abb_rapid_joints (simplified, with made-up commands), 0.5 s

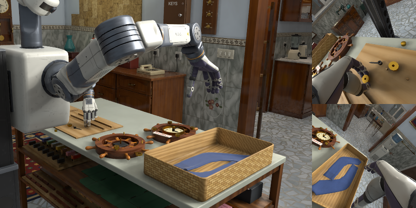R joints 27 119 -17 115 108 -54 18, 435 -449 353, 0 0 -100, 100 0 0, 96, tips 15 -12 123, 21 106 124, 4 106 125, -13 107 122, -28 104 102. L joints 71 56 -90 71 121 -83 -113, 499 348 24, 1 0 -100, 51 86 0, 19, tips 15 -28 125, 24 -62 126, 6 -63 125, -10 -40 66, -21 -39 60. Torso joints 710. Base. Camera -487 -1147 599, 69 68 -25, 71 -70 3
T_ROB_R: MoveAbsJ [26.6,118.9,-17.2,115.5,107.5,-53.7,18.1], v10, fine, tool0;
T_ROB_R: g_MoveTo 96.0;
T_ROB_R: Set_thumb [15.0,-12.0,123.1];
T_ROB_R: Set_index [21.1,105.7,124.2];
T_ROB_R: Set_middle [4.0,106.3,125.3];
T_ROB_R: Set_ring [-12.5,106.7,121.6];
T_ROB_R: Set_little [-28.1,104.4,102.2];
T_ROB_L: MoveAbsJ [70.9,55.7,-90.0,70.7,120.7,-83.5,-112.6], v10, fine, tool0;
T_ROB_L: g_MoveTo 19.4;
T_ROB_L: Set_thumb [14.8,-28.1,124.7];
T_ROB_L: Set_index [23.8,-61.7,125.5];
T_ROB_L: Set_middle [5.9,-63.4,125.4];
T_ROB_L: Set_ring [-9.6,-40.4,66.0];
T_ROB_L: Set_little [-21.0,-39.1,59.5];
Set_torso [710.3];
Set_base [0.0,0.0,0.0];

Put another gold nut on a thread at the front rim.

T_ROB_R: MoveAbsJ [26.7,118.9,-17.3,115.5,107.5,-53.7,18.0], v10, fine, tool0;
T_ROB_L: MoveAbsJ [72.7,56.7,-89.0,73.6,120.6,-84.8,-109.7], v40, fine, tool0;
T_ROB_L: g_MoveTo 2.1;
T_ROB_L: Set_thumb [16.3,-40.5,121.4];
T_ROB_L: Set_index [23.4,-58.7,123.3];
T_ROB_L: Set_middle [5.9,-56.9,123.6];
T_ROB_L: Set_ring [-9.6,-40.4,61.2];
T_ROB_L: Set_little [-20.0,-40.1,54.3];
